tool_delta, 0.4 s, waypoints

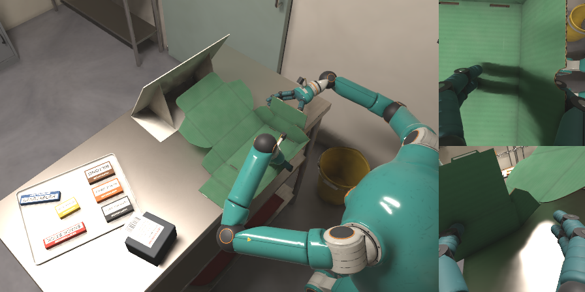R 239 1096 1031, -85 22 -48, -44 22 87, 126, tips 0 -79 141, 12 68 147, -12 67 147. L 214 1136 808, 30 88 36, 76 1 -65, 92, tips 0 54 145, 12 -50 147, -12 -59 145. Base. Camera 1158, 0 79 61, 100 0 0

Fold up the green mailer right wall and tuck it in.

R504516519524494524500t500505503i500501500m500500500 L495500509496501499487t500499500i500498500m500508502
